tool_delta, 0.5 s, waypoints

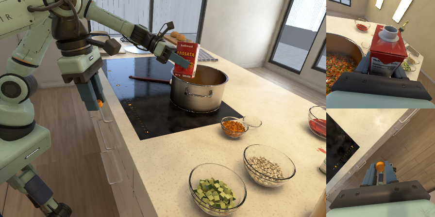R -143 260 445, 20 98 3, -14 6 -99, 26. L 110 251 753, 84 30 -45, -38 -25 -89, 51. Camera 479, 4 51 86, 100 -8 0

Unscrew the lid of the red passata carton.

R500500500500500500474 L534387508521502478494
